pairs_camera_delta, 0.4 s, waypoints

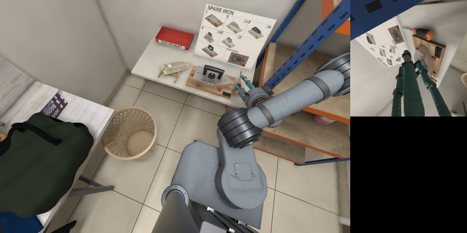R 374 -188 809, -4 -65 76, 25 73 64, 52. Base. Camera 808, 0 -40 -92

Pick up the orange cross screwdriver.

position x=+13 y=+21 z=+45 rotation rx=+12.7 ry=+0.1 rz=+27.0 | base forward=+0 left=+0 turn_left=+0.0
